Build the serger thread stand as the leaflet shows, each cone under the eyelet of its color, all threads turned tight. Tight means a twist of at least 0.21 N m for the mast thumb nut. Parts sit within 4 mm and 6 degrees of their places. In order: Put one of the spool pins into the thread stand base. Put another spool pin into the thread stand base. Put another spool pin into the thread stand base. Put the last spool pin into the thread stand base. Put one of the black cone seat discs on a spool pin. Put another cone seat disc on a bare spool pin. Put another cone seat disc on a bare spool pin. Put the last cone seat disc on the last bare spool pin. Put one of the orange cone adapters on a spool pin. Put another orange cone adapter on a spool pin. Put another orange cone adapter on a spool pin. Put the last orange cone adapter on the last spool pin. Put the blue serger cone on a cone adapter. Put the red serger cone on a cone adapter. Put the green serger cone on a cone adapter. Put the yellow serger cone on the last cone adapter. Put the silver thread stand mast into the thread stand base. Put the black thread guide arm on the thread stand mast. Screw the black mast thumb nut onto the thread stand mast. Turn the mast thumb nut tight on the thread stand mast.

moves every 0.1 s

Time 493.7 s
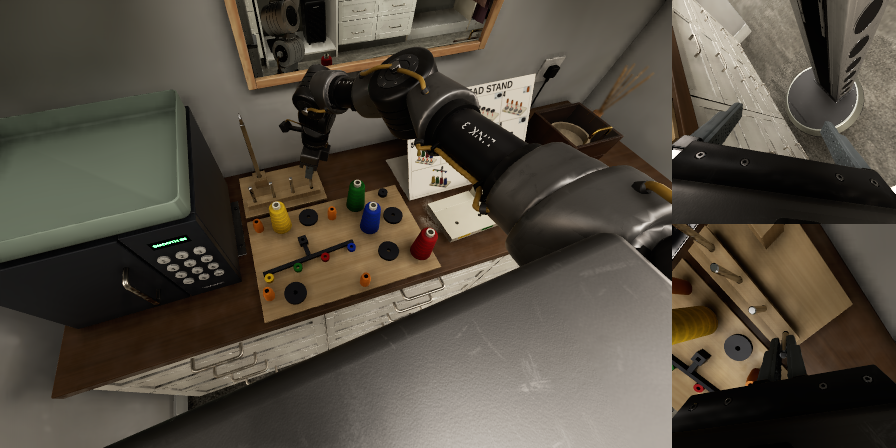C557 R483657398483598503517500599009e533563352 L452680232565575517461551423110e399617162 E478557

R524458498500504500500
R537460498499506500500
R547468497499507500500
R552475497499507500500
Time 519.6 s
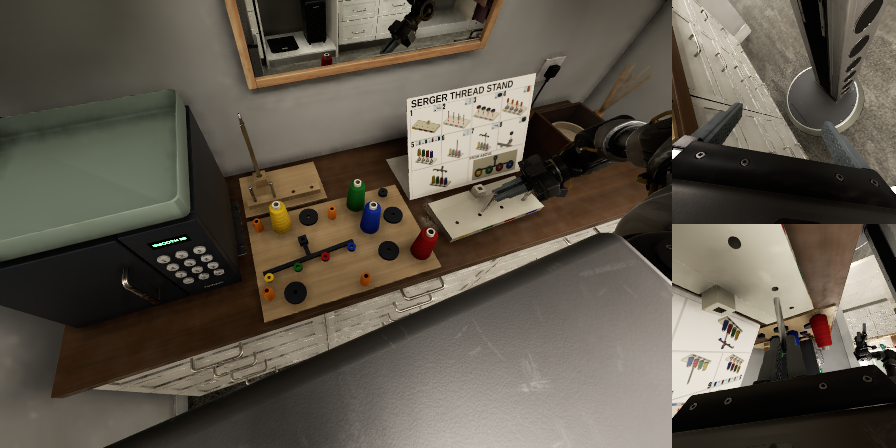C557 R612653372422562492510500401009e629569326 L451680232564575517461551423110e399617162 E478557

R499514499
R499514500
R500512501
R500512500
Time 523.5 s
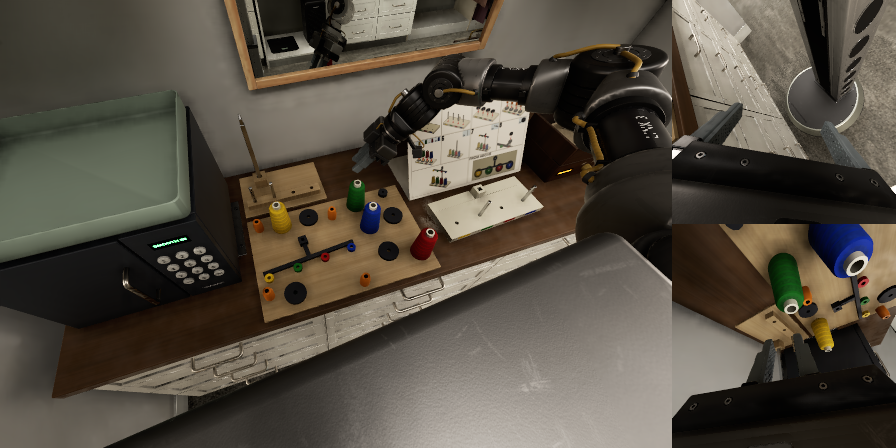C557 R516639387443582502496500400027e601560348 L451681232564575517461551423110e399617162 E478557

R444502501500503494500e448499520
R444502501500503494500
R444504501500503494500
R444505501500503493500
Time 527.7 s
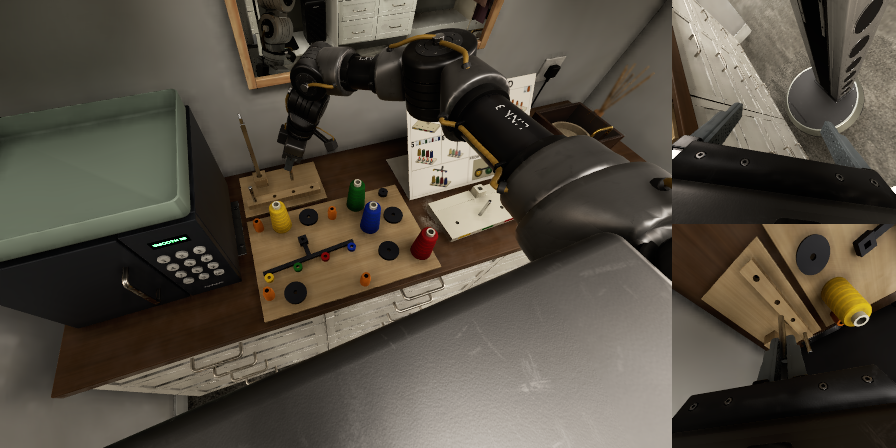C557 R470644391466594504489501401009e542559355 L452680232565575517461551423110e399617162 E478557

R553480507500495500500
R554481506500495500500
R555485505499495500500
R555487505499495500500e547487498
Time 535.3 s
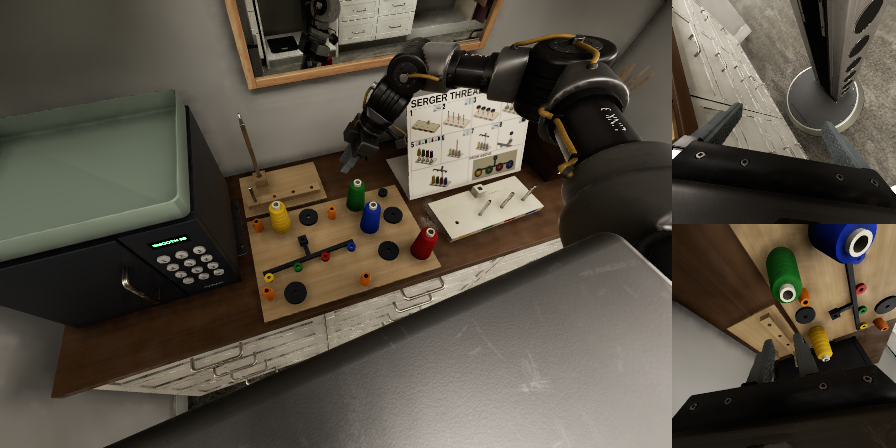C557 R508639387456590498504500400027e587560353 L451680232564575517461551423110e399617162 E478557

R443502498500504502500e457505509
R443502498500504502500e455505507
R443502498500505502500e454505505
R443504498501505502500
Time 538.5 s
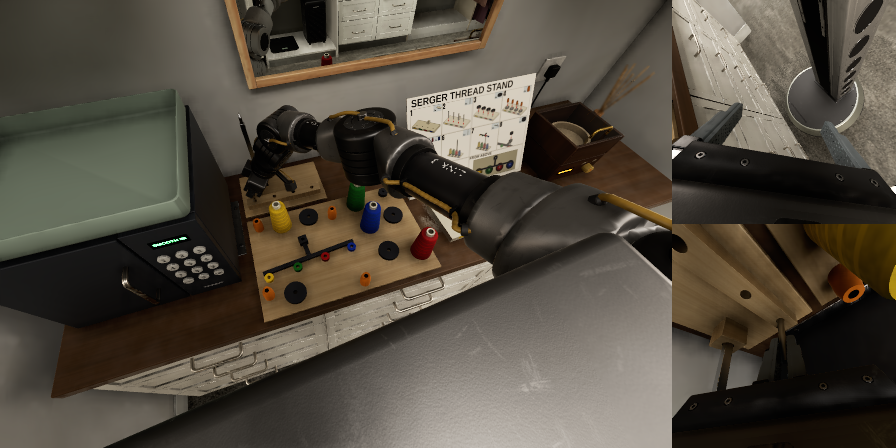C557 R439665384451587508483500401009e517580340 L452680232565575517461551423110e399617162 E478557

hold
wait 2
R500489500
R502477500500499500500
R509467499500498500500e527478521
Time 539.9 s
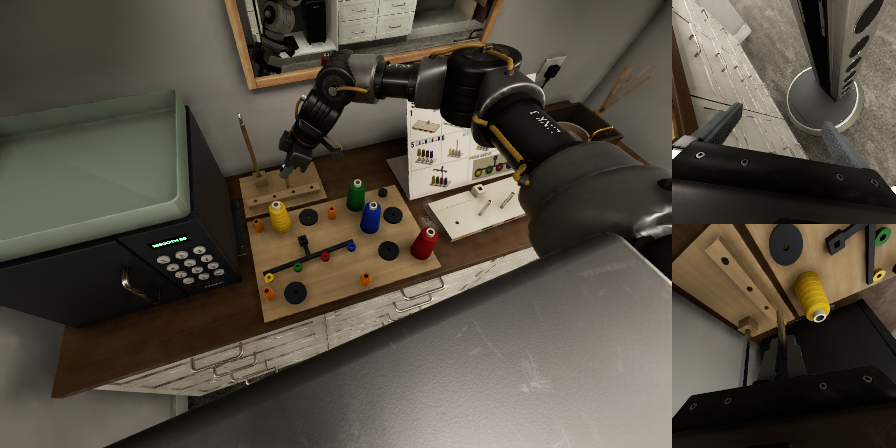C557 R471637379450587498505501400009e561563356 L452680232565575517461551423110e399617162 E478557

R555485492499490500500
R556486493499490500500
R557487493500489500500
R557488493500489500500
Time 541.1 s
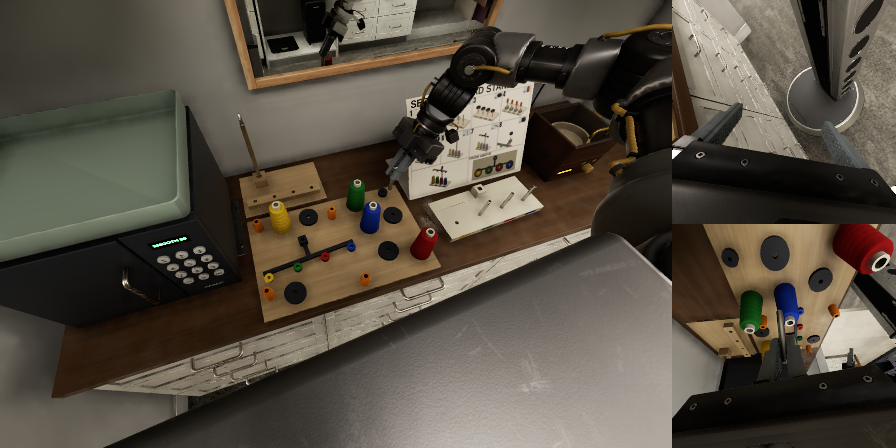C557 R540632371456587476549500413009e611553343 L451680232564575517461551423110e399617162 E478557

R552519493500489500500
R553522493500489500500
R553523493500490499500
R552524492500489499500
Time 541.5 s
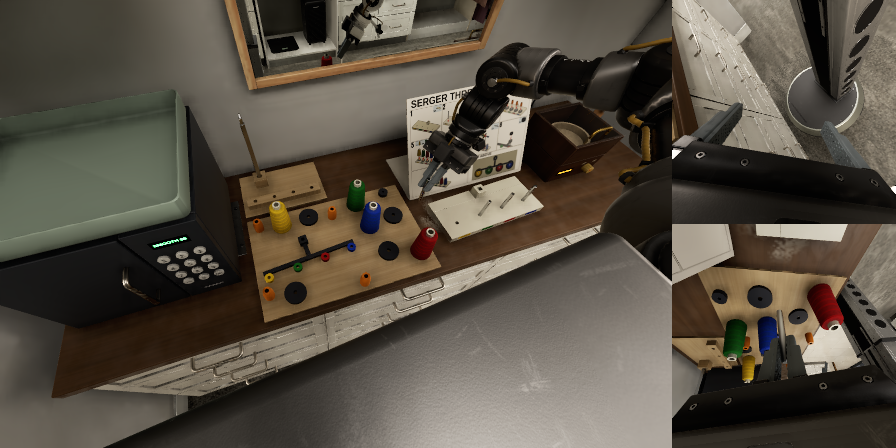C557 R562641368460587469561500421009e617554339 L451680232565575517461551423110e399617162 E478557

R551525492500489500500e505502495
R551527492500489500500
R548527493500490499500
R542525494500491499500
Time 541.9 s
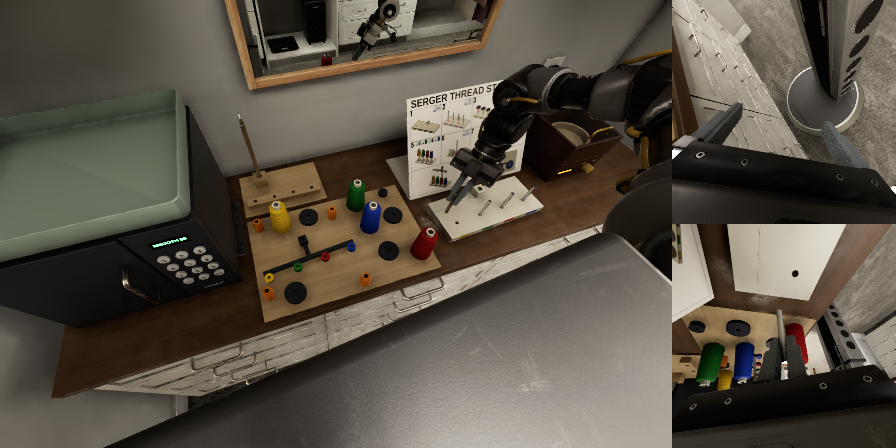C557 R583651364465586463573500431009e619557338 L451680232564575517461551423110e399617162 E478557

R533520496501492500500
R519512497
hold
R501500500500500499500
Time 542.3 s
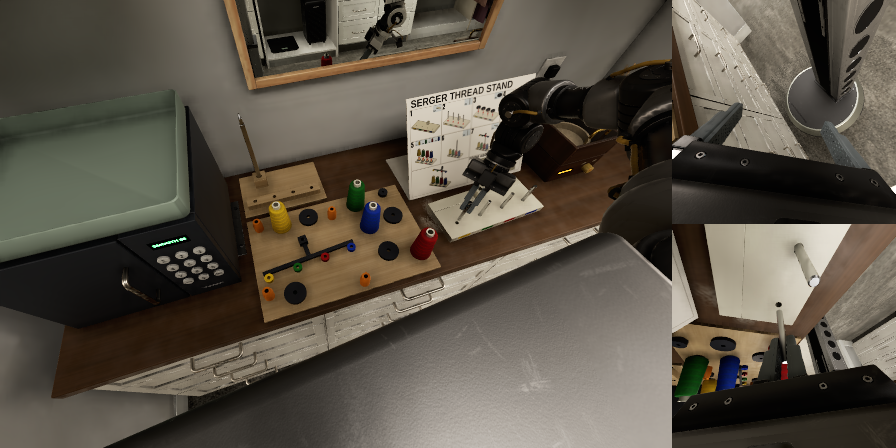C557 R592657363468587462577501437009e618559338 L451680232564575517461551423110e399617162 E478557

hold
hold
R499507500
R499513500
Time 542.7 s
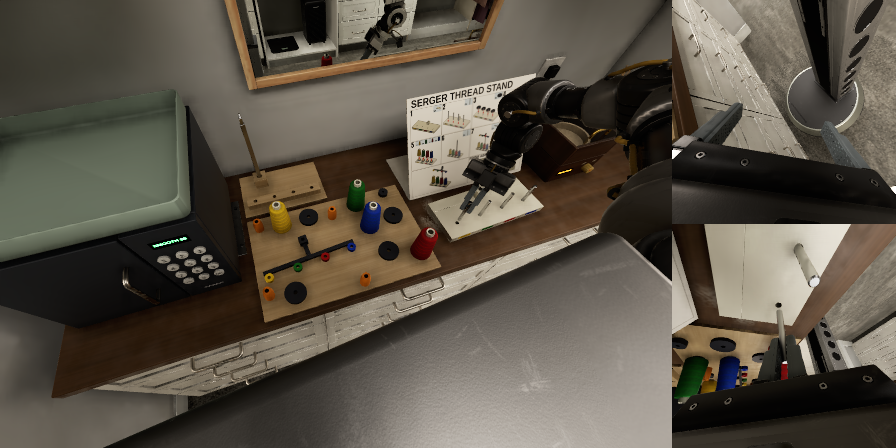C557 R592658363468587462577500437009e617560339 L452680232565575517461551423110e399617162 E478557

R500515499
R500512500
R500512500
R499512500
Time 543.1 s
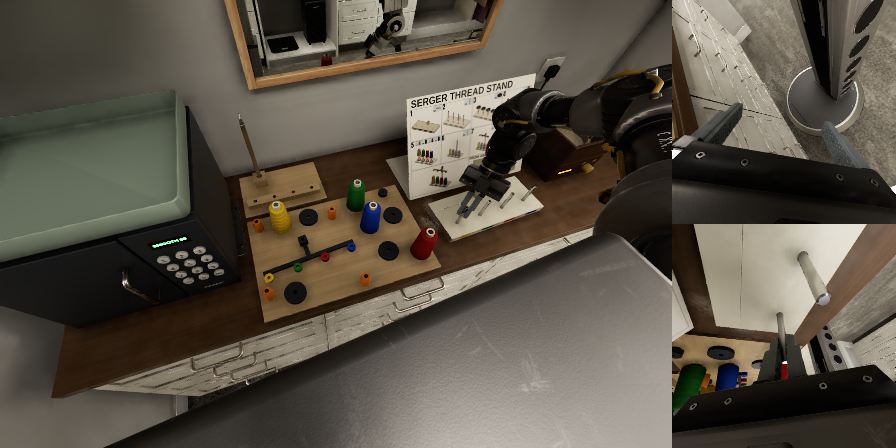C557 R592664363468587461577500437009e615563340 L451680232564575517461551423110e399617162 E478557

R500508500
hold
hold
R500501500500500500511
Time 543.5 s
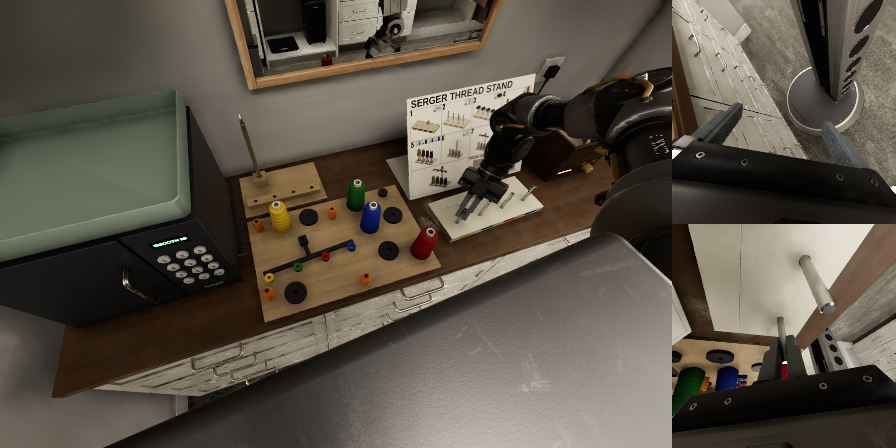C557 R592665364468587462577500437009e614565340 L452680232565575517461551423110e399617162 E478557

hold
hold
hold
hold
hold
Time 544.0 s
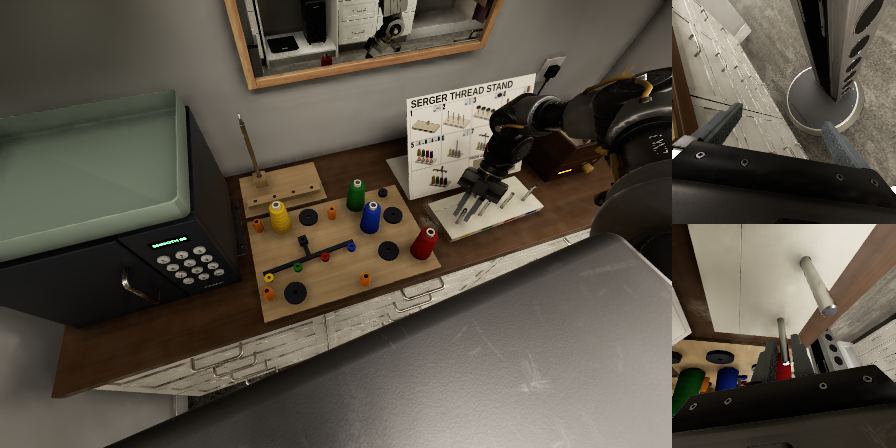C557 R592666363468587461577500437020e614565340 L452680232565575517461551423110e399617162 E478557

hold
R500488500
R499476500
R496467500502500499500
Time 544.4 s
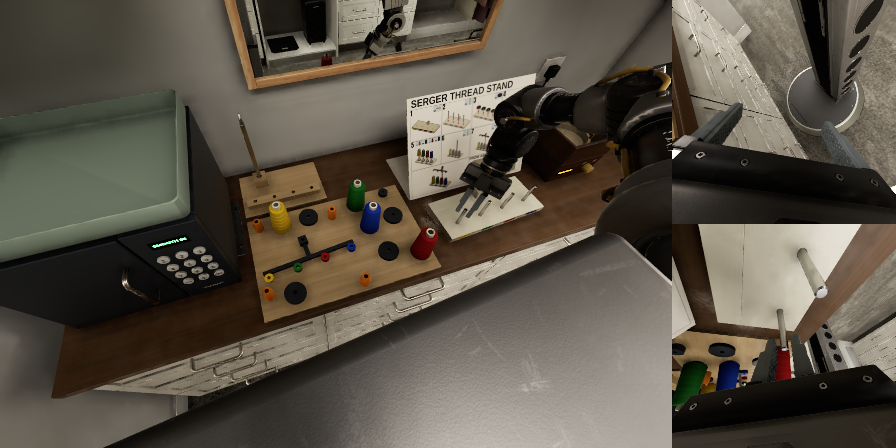C557 R591660363468587462577500437020e616562339 L451680232564575517461551423110e399617162 E478557

R490467499503500498500
R476474501505500496500
R462486503508500493540
R454499507510500492540e493495507
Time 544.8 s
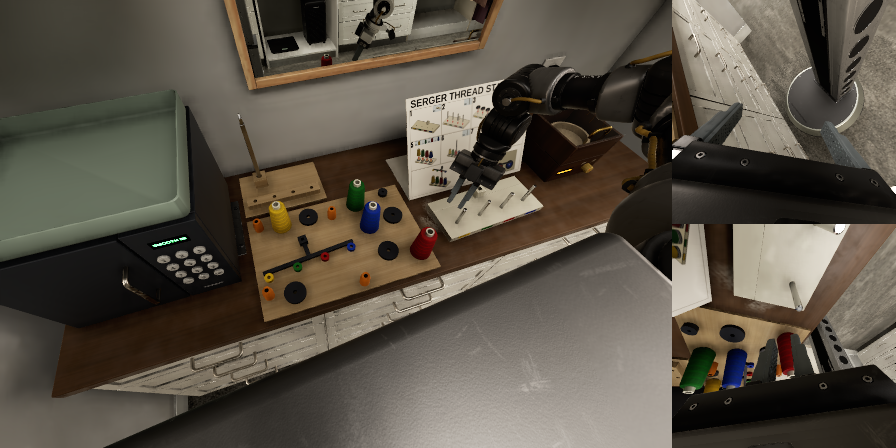C557 R580651364475592470577500437025e621555337 L451680232564575517461551423110e399617162 E478557

R454510509510500491540e482501513
R454517510510500491539e474504517
R456520510510500492500
R464520509509500493500
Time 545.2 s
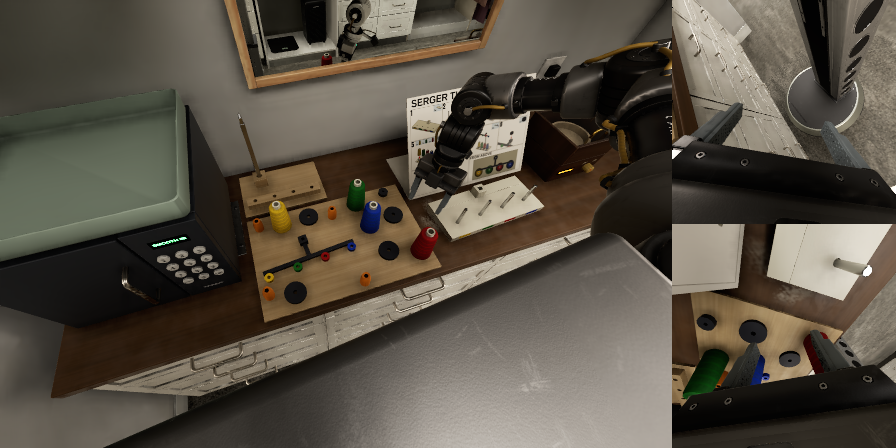C557 R564656368486597482577500437072e611556343 L452680232564575517461551423110e399617162 E478557

R473516507508500495500
R485509504505500497500
hold
hold
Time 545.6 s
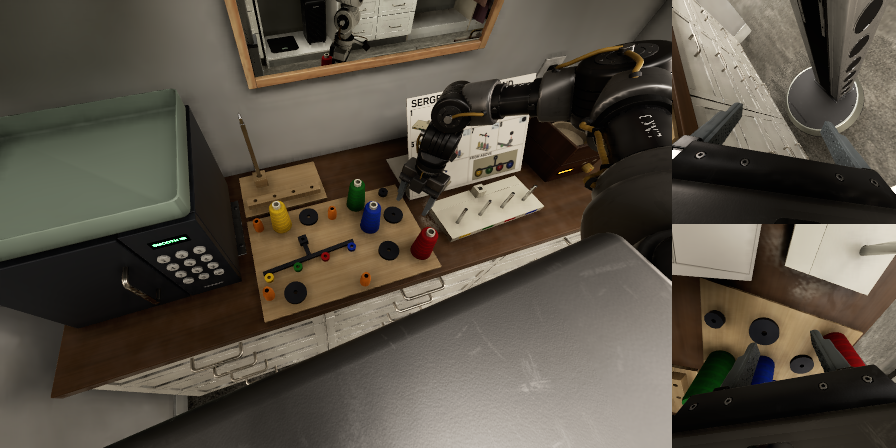C557 R557661370491599489577500437072e605559347 L452680232565575517461551423110e399617162 E478557

R501500500
hold
R495503502501500499500
R487509505503500497500
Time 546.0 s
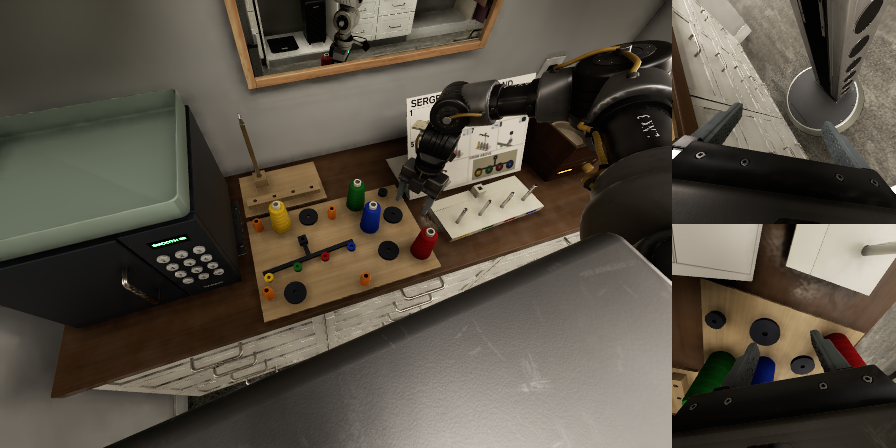C557 R556661370491599489577500437072e604559347 L451680232564575517461551423110e399617162 E478557

R480517507505500496500
R477523508507500495500
R480526507506500495500
R488525505505500496500
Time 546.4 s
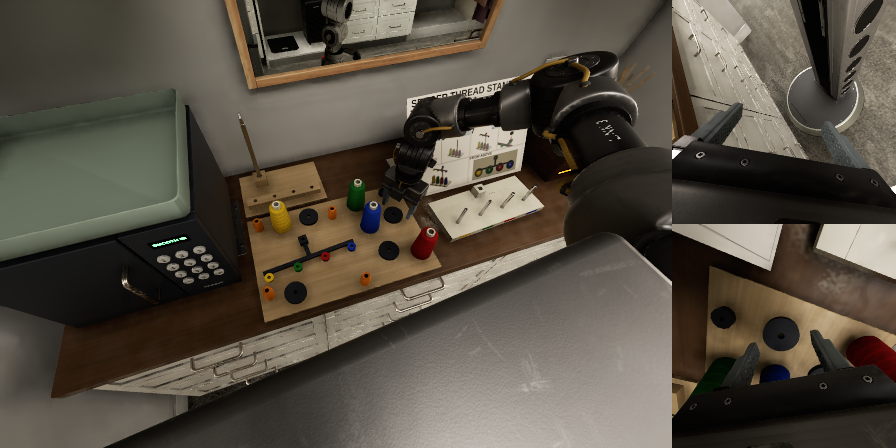C557 R548671373498600497577500437072e594565351 L452680232565575517461551423110e399617162 E478557

R495522502504500497500
R499518500
R500512500
hold
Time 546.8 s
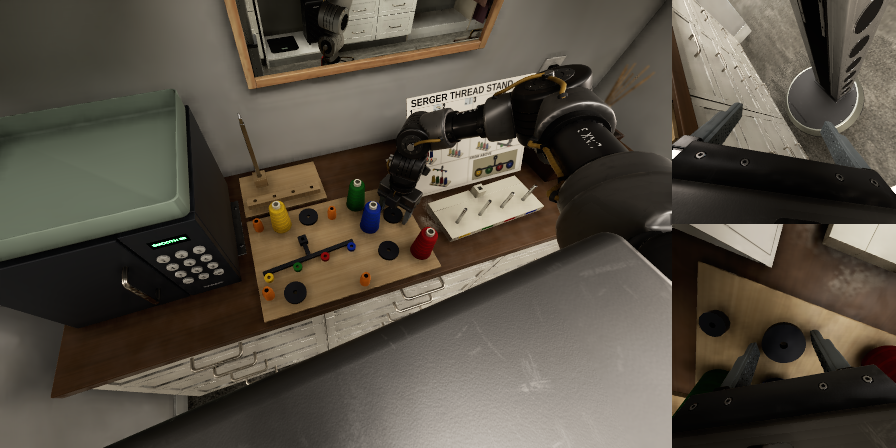C557 R547677373500600500577500437072e589570351 L451680232564575517461551423110e399617162 E478557

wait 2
R500499500500500500460
R500500500500500500460
R500500500500500500460
hold
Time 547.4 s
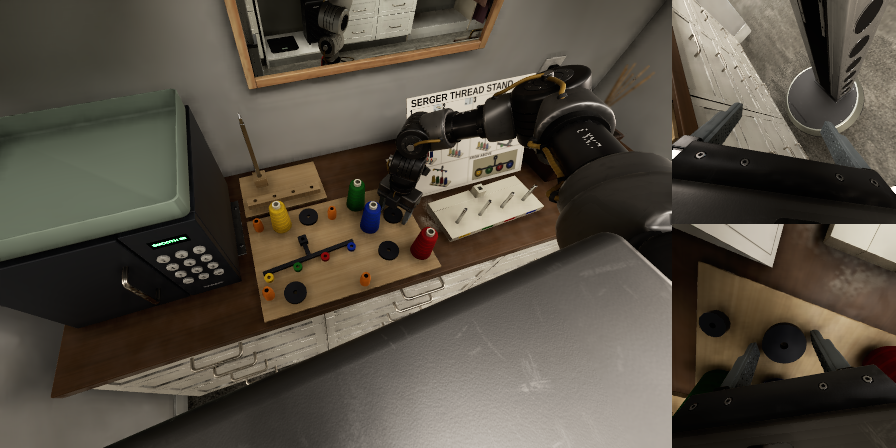C557 R547678373500600500577500437072e589570351 L451680232564575517461551423110e399617162 E478557

hold
hold
R500500500500500500460
R500500500500500500460
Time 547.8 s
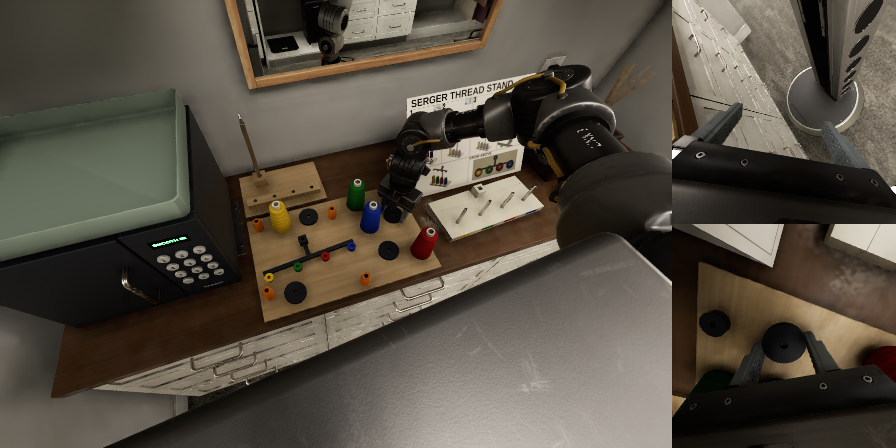C557 R547677373500600500577500437056e589570351 L452680232565575517461551423110e399617162 E478557

R500500500500500500490
R500500500500500500490
R500500500500500500490
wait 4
R504488500
R510476502
R523470505e523477496
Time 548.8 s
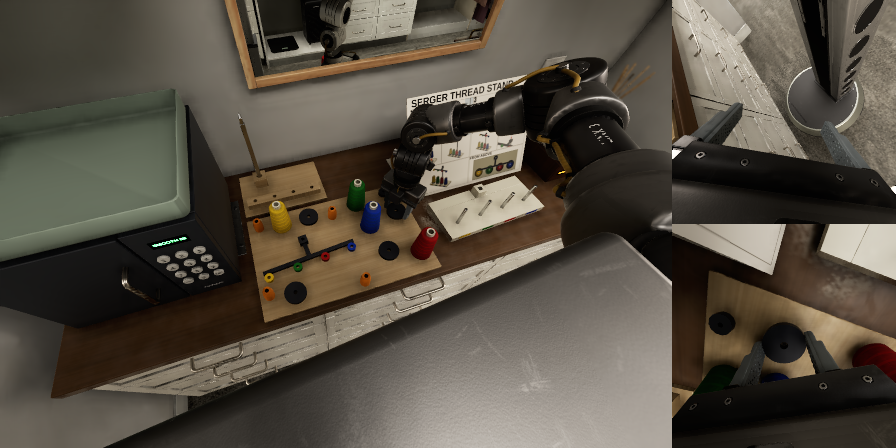C557 R548673374500600501577500437056e592567351 L452680232565575517461551423110e399617162 E478557

R537472507e530477492
R547475509e535479488
R550480510e534483486
R551482511
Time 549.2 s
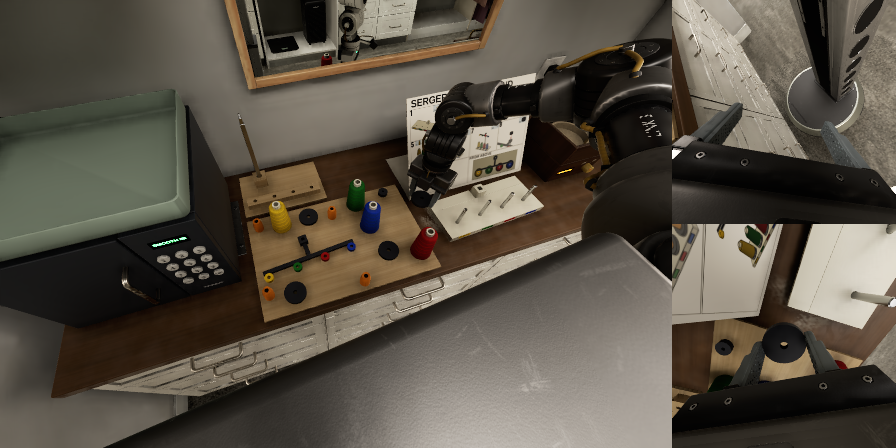C557 R568662378500600500577500437056e605558347 L451680232565575517461551423110e399617162 E478557

R550483512
R550484512
R551484511
R551484512
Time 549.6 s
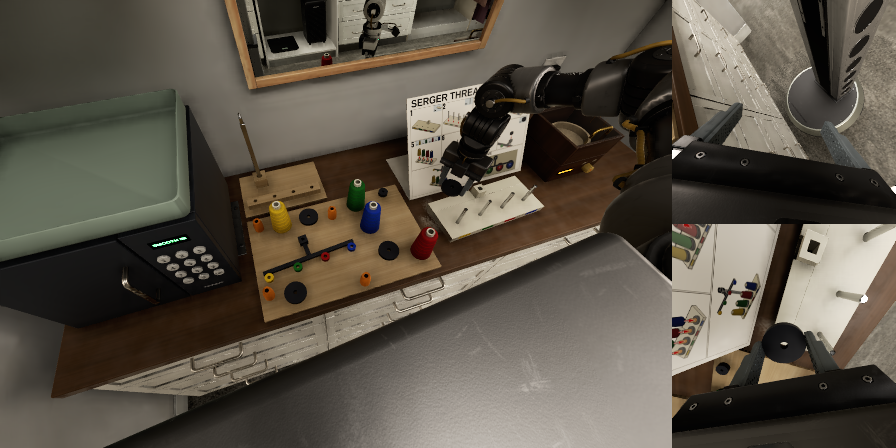C557 R589655383500600500577500437056e616554340 L452680232565575517461551423110e399617162 E478557

R551485512
R552487512
R552488511
R552490509e509495493
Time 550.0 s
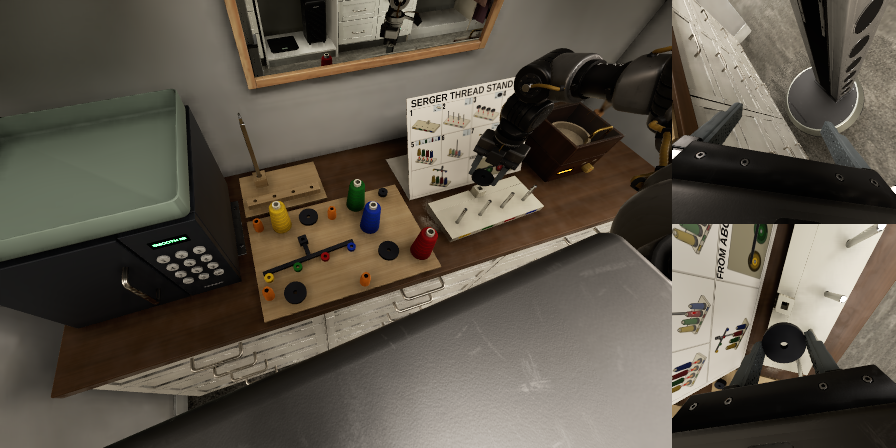C557 R610650387500600500577500437056e623552335 L451680232565575517461551423110e399617162 E478557

R553492507e506494495
R553496504
R554499502
R555504498
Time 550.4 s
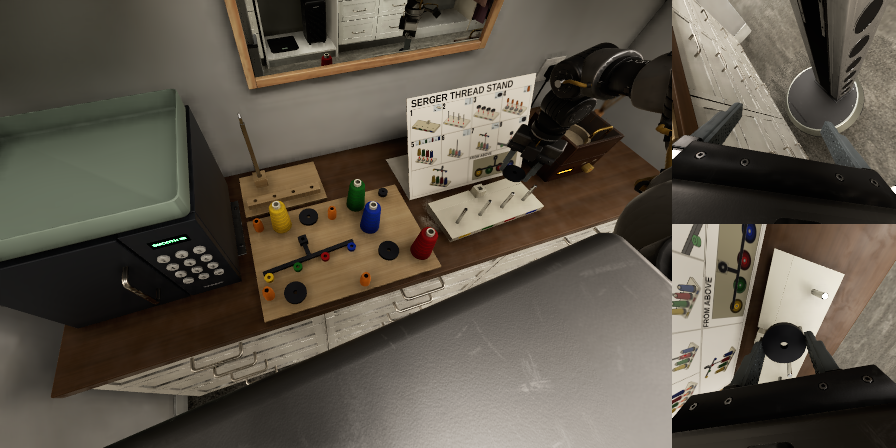C557 R629648389500600500577500437056e625551333 L452680232565575517461551423110e399617162 E478557

R553507495
R544510493
R533510493
R519507495
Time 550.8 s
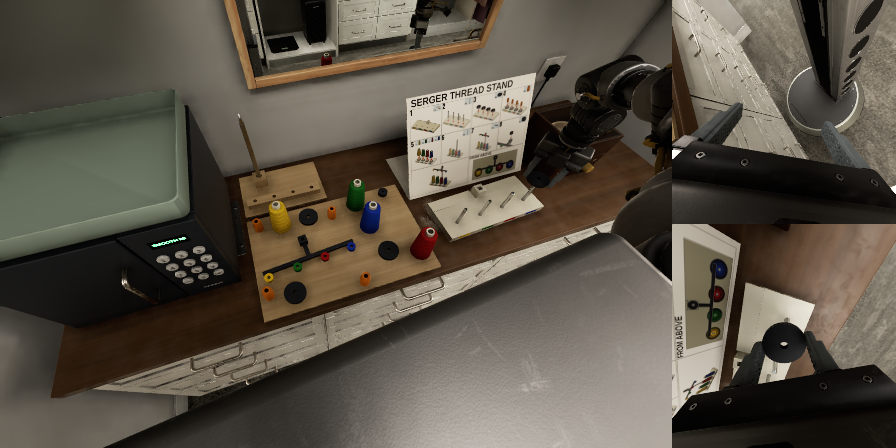C557 R647652386500600500577500437056e624556333 L451680232564575517461551423110e399617162 E478557

hold
hold
hold
R500507500
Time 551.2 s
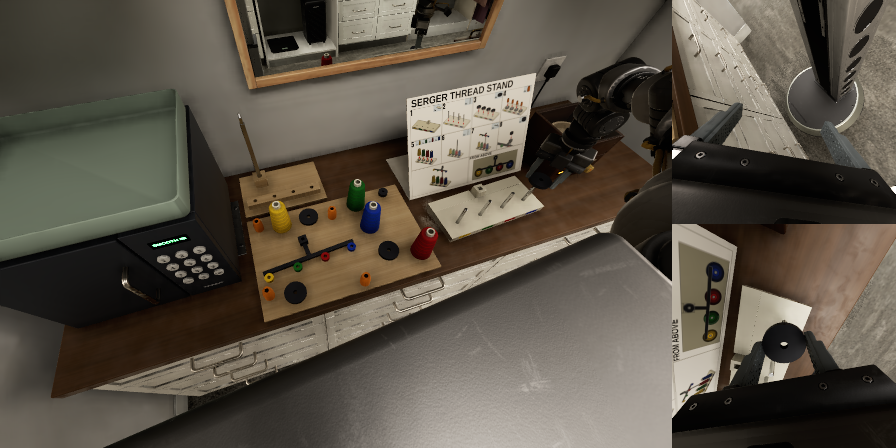C557 R649653386500600500577500437056e624557333 L452680232565575517461551423110e399617162 E478557

R500514500
R500515500
R500512500
hold
